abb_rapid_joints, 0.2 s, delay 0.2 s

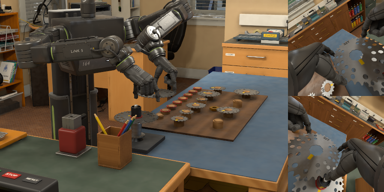R joints 89 42 -82 84 86 -57 28, 626 -134 170, -9 25 -97, 94 34 0, 48, tips 10 -2 105, 11 80 105, 5 37 59, -8 34 52, -18 33 48. L joints 113 12 -113 91 71 -66 112, 590 -30 171, 9 -25 -96, -94 -35 0, 49, tips 9 3 104, 12 -80 106, 5 -37 58, -8 -34 51, -17 -33 47. Torso joints 706. Base. Camera 1747 -1022 557, -76 59 -26, 62 79 -1
T_ROB_R: MoveAbsJ [88.8,42.0,-82.2,84.4,85.9,-57.3,28.0], vmax, fine, tool0;
T_ROB_R: g_MoveTo 47.9;
T_ROB_R: Set_thumb [9.7,-2.1,104.7];
T_ROB_R: Set_index [11.4,80.2,105.1];
T_ROB_R: Set_middle [5.2,36.6,58.6];
T_ROB_R: Set_ring [-8.2,33.8,52.5];
T_ROB_R: Set_little [-17.8,33.3,47.8];
T_ROB_L: MoveAbsJ [112.8,12.3,-113.0,91.0,70.9,-65.5,111.8], vmax, fine, tool0;
T_ROB_L: g_MoveTo 49.2;
T_ROB_L: Set_thumb [8.9,3.3,104.5];
T_ROB_L: Set_index [11.5,-80.3,105.7];
T_ROB_L: Set_middle [5.2,-36.7,57.7];
T_ROB_L: Set_ring [-8.1,-34.3,51.4];
T_ROB_L: Set_little [-17.5,-33.1,46.8];
Set_torso [706.0];
Set_base [0.0,0.0,0.0];

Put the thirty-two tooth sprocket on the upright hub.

T_ROB_R: MoveAbsJ [84.5,48.6,-78.7,80.3,97.8,-58.8,4.4], vmax, fine, tool0;
T_ROB_R: g_MoveTo 34.9;
T_ROB_R: Set_thumb [13.7,1.6,105.7];
T_ROB_R: Set_index [12.8,75.8,106.0];
T_ROB_R: Set_middle [5.2,36.6,58.3];
T_ROB_R: Set_ring [-8.3,34.4,50.9];
T_ROB_R: Set_little [-17.7,33.3,46.8];
T_ROB_L: MoveAbsJ [109.8,-2.9,-111.7,82.2,71.9,-74.1,124.5], vmax, fine, tool0;
T_ROB_L: g_MoveTo 32.8;
T_ROB_L: Set_thumb [13.4,-2.9,105.4];
T_ROB_L: Set_index [12.5,-76.2,106.4];
T_ROB_L: Set_middle [5.1,-36.7,57.1];
T_ROB_L: Set_ring [-8.1,-35.3,50.3];
T_ROB_L: Set_little [-17.4,-34.1,45.8];
